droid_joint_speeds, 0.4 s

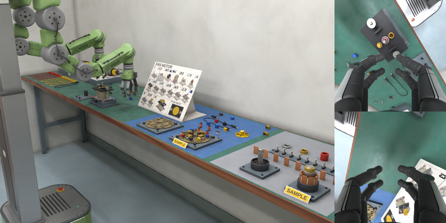R joints -3 1 39 71 124 143 99, 517 -177 109, 0 0 -100, 89 45 0, 33, tips 19 -25 146, 18 25 146, -18 25 147, -18 -25 147. L joints -9 -16 80 46 55 -141 25, 495 128 172, 0 0 -100, -77 64 0, 24, tips 19 20 147, 18 -20 146, -18 -20 147, -18 20 147. Torso joints 755. Base. Camera -548 -1906 641, 58 75 -30, 79 -62 -2

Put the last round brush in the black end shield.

[0.00, -0.01, 0.01, 0.00, -0.01, 0.01, -0.01, 0.73, 0.000, 0.000, 0.000, 0.000, 0.000, 0.000, 0.000, 0.000, 0.000, 0.000, 0.000, 0.000, 0.12, -0.29, 0.32, -0.10, -0.12, 0.18, 1.15, 0.81, 0.000, 0.000, 0.000, 0.000, 0.000, 0.000, 0.000, 0.000, 0.000, 0.000, 0.000, 0.000, -0.003, 0.000, 0.000, 0.000]
